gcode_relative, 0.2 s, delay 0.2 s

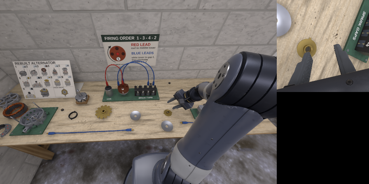R 423 -86 120, 28 44 -85, 60 61 51, 42. Base. Head -2 46. Camera 21 150 663, 69 -3 -72, -4 -100 0

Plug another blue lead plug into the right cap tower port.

G91 G1 X-20.4 Y-26.6 Z-9.8 A3.7 B10.2 C-9.2 S47.0
